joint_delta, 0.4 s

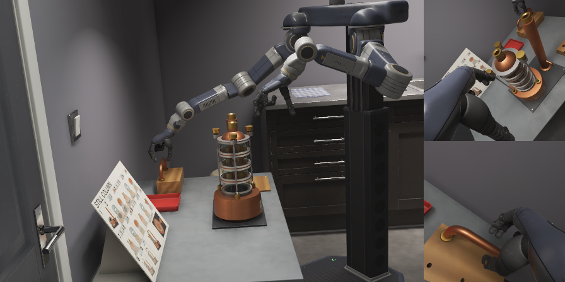R joints 32 56 -58 27 25 -37 34, 679 -429 130, 3 -2 -100, 87 -49 3, 40, tips 15 19 124, 24 75 126, 7 75 125, -10 40 66, -21 39 59. L joints 59 71 -67 92 85 -79 -23, 514 228 402, 0 0 -100, -64 77 0, 96, tips 15 12 123, 24 -106 124, 6 -106 125, -10 -41 66, -21 -39 60. Torso joints 720. Base. Camera 1499 1659 753, -44 -86 -24, -88 47 -8

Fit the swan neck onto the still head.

R485498504468502524498499t500500500r500500500l500500500 Lt500500499i500500500m500500500r500500499l500500500 B500500500
